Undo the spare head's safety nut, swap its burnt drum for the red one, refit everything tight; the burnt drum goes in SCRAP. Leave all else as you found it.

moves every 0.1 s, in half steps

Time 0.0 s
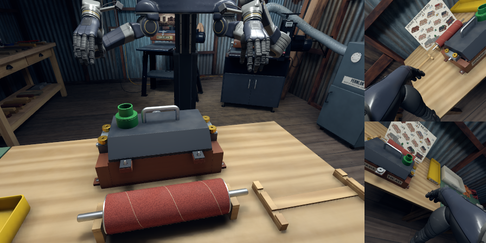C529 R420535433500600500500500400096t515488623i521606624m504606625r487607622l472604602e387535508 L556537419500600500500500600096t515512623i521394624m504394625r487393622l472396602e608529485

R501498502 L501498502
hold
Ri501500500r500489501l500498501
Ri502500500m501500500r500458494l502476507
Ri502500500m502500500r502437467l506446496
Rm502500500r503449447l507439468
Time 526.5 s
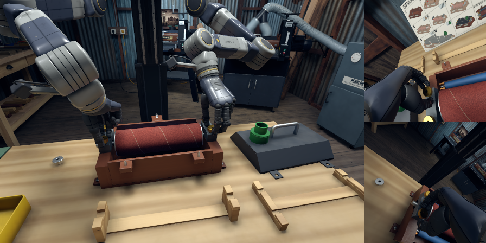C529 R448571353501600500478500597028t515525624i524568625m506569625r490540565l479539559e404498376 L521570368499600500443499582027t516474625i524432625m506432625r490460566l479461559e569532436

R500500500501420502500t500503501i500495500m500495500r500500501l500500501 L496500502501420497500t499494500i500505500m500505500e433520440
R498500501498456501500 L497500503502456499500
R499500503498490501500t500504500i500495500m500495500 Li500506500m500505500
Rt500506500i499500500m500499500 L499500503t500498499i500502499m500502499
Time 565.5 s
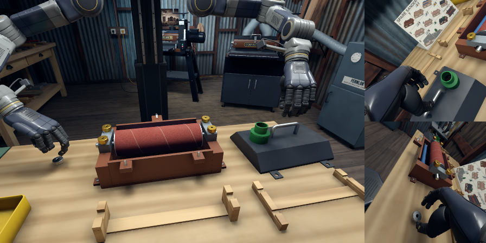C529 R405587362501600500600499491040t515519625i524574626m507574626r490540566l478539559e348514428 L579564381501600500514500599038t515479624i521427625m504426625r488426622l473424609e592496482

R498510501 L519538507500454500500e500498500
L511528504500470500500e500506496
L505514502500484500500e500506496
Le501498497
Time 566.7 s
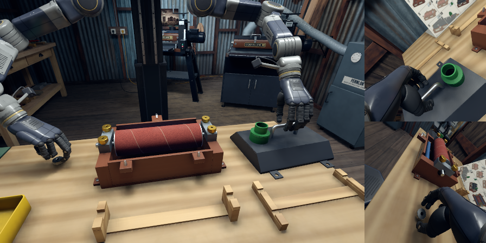C529 R405594362500600501600500493037t515521625i524573626m506572626r490540566l478539559e349517427 L581576381500600501494499600036t515478624i521428625m504428625r488427622l473425609e591500481

R500522504t500506500i500494500 L501528502498498501500i500504500
R499512503t500505500i500494500m500494500 L498516501t500496500i500504500m500505500r500505500l500505500
R499504503t500505500i500494500m500494500 Lt500496500i500504500m500505500r500505500l500505500
Rt500505500i500494500m500494500 L499500503i500504500m500505500r500505500l500505500
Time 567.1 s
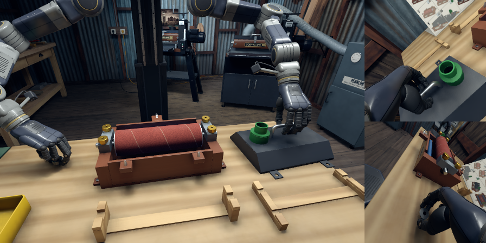C529 R405596362500600501600500493025t515526625i524565626m506566626r490540566l478539559e350518426 L581579381500600500493500600025t515473624i521433625m504434625r488434622l473432609e591503481

Rt500500499i500494500m500499500 Lt500496500i500504500m500505500r500505500l500505500
Rt500506498i499497499m500497498 Lt500496500i500504500m500505500r500505500l500505500
Rt501514496i499495498m500494497r500500497l501501498 Lt500496500i500504500m500505500r500505500l500505500
Rt502521494i498493497m500492496 Lt500496500i500504500m500505500r500505500l500505500
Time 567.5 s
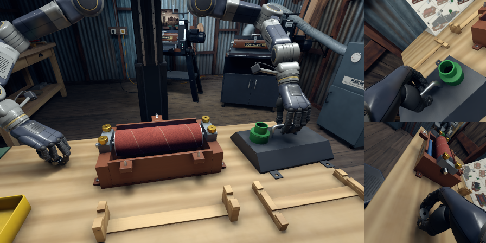C529 R404596362500600501600500493022t515527624i524564626m506565625r490540565l479539558e350518426 L581579381500600500493500600015t515469624i521438625m504440625r488440622l472438609e591503481

Rm500492497r500500497l501501497 Lt500496500i500504500m500505500r500505500l500505500
Rt502518495r500500497 Lt500496500i500505500m500505500r500505500l500505500
Ri499492497r500500497l500500498 Lt500496500i500505500m500505500r500505500l500505500
Rr500500497l500500498 Lt500496500i500505500m500505500r500505500l500505500
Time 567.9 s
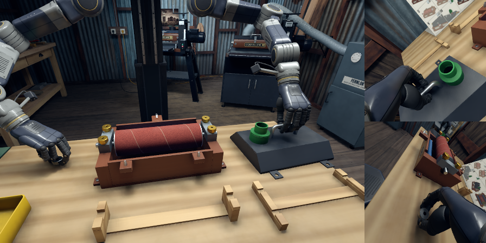C529 R405596362500600501600500493022t515528624i524564625m506565625r490540561l479540555e350518426 L581579381500600500493500600004t515464624i521444625m504447625r488446622l472444609e591503481

Lt500496500i500505500
Rr500501497l500501498 Lt500495500i500505500
Lt500498499i500502499r500504500l500504500
Lt501492497i500505498m500502499
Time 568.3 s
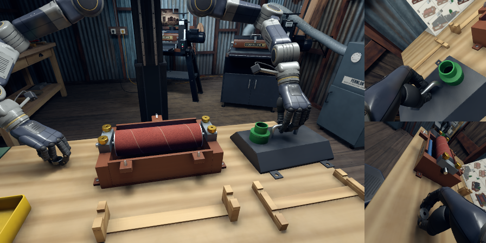C529 R405596362500600501600500493022t515528624i524564625m506565625r490541558l478541553e350518426 L581579381500600500493500600000t515462625i521446626m504449625r488450622l472448609e591503481

Rr500501498l500501498 Lt501486494i499508496m500503498
Lt501484494i499509496m500504498
Li499509496r500502499l501501499
Rr500501499l500500499 Ll501502499
Lr500503498
Ll501501500
L499494503
